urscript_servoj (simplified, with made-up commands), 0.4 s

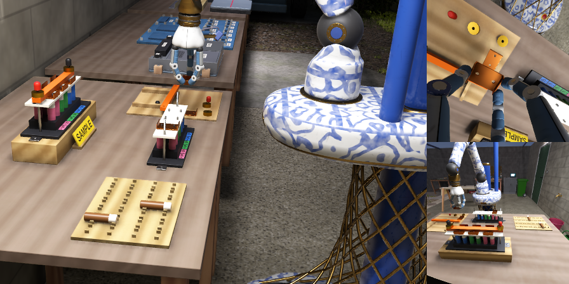R joints 16 22 4 118 -4 39 -100, 446 -92 119, 0 -2 -100, 0 100 -2, 40, tips 0 -55 152, 12 7 150, -12 7 150. Torso joints 590. Base. Camera 265 1389 557, 6 -92 -39, -99 -9 5
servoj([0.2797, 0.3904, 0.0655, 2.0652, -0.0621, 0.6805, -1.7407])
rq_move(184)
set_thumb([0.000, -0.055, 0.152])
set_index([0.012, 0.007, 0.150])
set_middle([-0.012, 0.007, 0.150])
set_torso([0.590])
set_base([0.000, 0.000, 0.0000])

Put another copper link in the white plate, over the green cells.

servoj([-0.0791, 0.3487, -0.0359, 2.0106, 0.0068, 0.7784, -0.7726])
rq_move(210)
set_thumb([0.000, -0.047, 0.152])
set_index([0.010, 0.003, 0.148])
set_middle([-0.010, 0.003, 0.148])
set_base([0.000, 0.000, 0.0002])
